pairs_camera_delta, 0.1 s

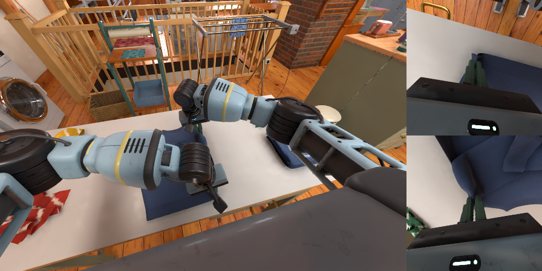R -19 -23 630, 16 54 82, -98 20 6, 6. L 34 181 478, 25 58 78, -94 35 4, 3. Base. Head -15 50. Camera 1314, 0 -64 -77

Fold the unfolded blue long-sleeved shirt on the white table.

R: position x=-11 y=+0 z=-6 rotation rx=+2.6 ry=+1.4 rz=-4.5 grip=+2 | L: position x=-6 y=-1 z=-3 rotation rx=+1.4 ry=+4.8 rz=-4.1 grip=-3 | base forward=+0 left=+0 turn_left=+0.0
